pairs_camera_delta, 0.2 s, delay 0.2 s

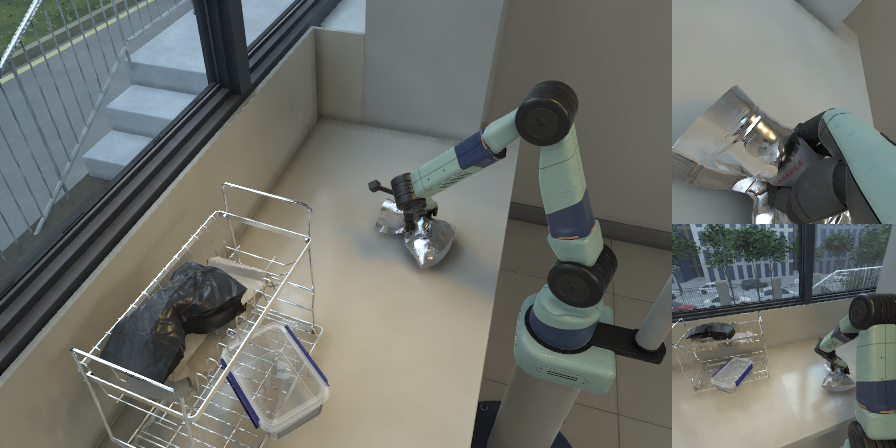R 215 3 1562, 1 74 67, 47 -60 65, 17, tips 18 36 121, 20 65 123, 4 73 124, -13 78 122, -28 101 104. Camera 1892, -1 -74 -67

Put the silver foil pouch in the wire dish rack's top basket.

position x=-29 y=-41 z=-86 rotation rx=+0.0 ry=-4.1 rz=-3.7 grip=+1 thumb thumb_x=-2 thumb_y=-9 thumb_z=+2 index index_x=+0 index_y=-4 index_z=+1 middle middle_x=+0 middle_y=-9 middle_z=+1 ring ring_x=+0 ring_y=-19 ring_z=+0 little little_x=-1 little_y=+4 little_z=-2
